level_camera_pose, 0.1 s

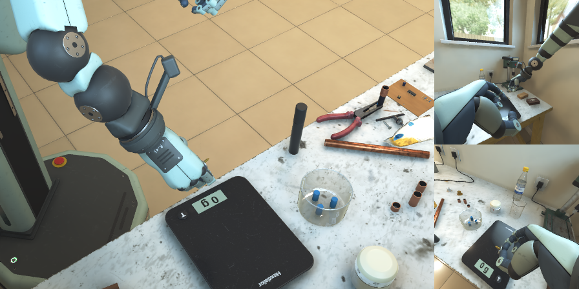R -22 572 462, 28 83 48, 58 25 -77, 0, tips 15 32 91, 17 43 92, 5 36 58, -8 34 52. L -48 465 715, -62 57 -54, -53 21 82, 14, tips 14 -20 91, 14 -58 92, 5 -36 62, -9 -34 55. Camera 733, 0 75 67, 100 0 0
R494643366528583548558525423000t500500500i500500500m500500500r500500500 L488616429438557446447521582014t500500500i500500500m500500500r500500500

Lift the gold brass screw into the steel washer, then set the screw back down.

R503652358539585534549513414001t500501499i500498499 L488616429438557446447521582015i500501500m500500499
